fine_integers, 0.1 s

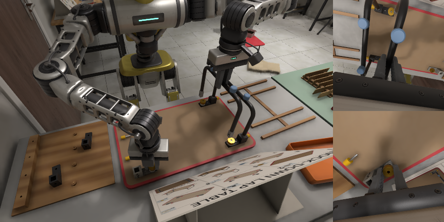R 525 -103 43, 0 0 -100, 30 95 0, 23. L 396 175 217, 0 0 -100, 6 -100 0, 13. Base. Camera 813 -124 591, -67 17 -72, 27 96 -2
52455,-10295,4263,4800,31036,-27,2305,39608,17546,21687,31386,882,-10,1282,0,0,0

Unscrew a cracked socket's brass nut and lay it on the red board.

52444,-10307,4250,-2317,31317,-22,0,39604,17536,21742,31388,886,-9,0,-1,-1,0
